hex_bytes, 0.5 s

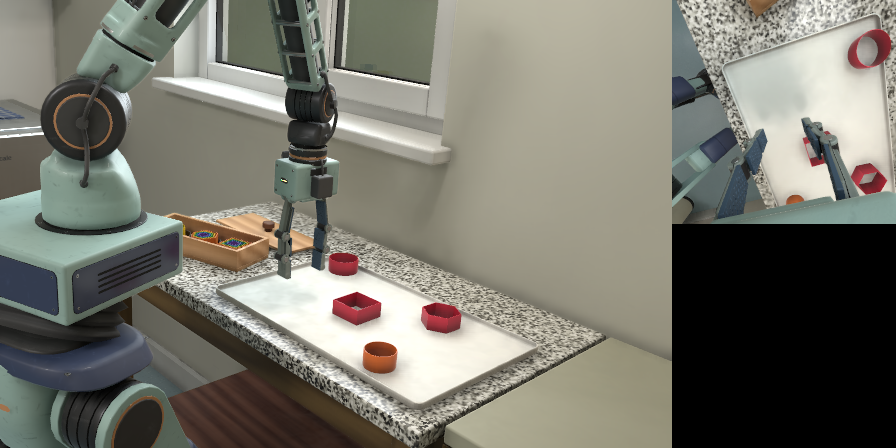R -29 467 1221, 0 100 0, 75 0 66, 63. Base. Camera 557, 2 31 95, 100 -6 0

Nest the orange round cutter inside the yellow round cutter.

2457467FD8048009A68A8800800800
